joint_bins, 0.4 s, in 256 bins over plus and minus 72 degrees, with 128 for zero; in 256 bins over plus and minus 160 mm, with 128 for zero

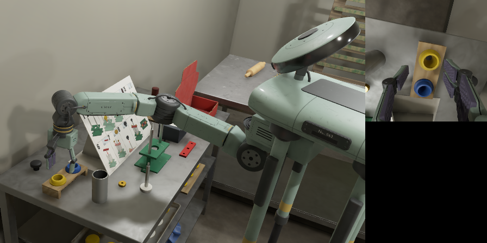R joints -14 99 -87 57 -85 94 -48, 716 460 891, 4 5 -100, 86 50 6, 66. Torso joints 607. Base. Camera -199 1006 1654, 54 -71 -46, -74 -65 13

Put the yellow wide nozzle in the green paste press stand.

119 124 125 110 128 130 119 140 128 128 128 128
